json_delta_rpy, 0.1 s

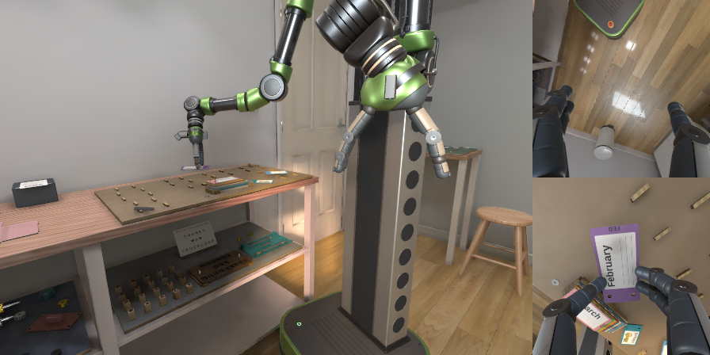R 456 -434 110, -2 -4 -100, -29 -96 5, 39, tips 0 -29 146, 12 27 147, -12 27 147. L 321 391 213, 0 0 -100, -58 82 0, 126, tips 0 75 145, 12 -74 147, -12 -74 147. Base. Camera 676 690 295, -42 -88 -22, -90 43 -3

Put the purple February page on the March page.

{"right": {"rotation": {"roll": 0.1, "pitch": 0.2, "yaw": 8.7}, "grip": 0.19}}
